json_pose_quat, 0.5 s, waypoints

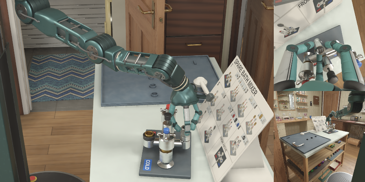R 635 -367 112, 7 -20 -98, -86 -51 4, 36, tips 0 -27 153, 23 13 152, -23 13 153. Base. Camera 467 -1632 956, 0 88 -48, 100 -1 -1
{"arm": {"position": [0.635, -0.367, 0.112], "rotation": [0.068, 0.866, -0.488, 0.081], "gripper": 0.036, "thumb": [0.000, -0.027, 0.153], "index": [0.023, 0.013, 0.152], "middle": [-0.023, 0.013, 0.153]}, "base": [0.000, 0.000, 0.000]}

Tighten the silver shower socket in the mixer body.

{"arm": {"position": [0.634, -0.368, 0.111], "rotation": [0.067, 0.855, -0.507, 0.083], "gripper": 0.014, "thumb": [0.000, -0.022, 0.153], "index": [0.017, 0.009, 0.153], "middle": [-0.015, 0.009, 0.153]}}
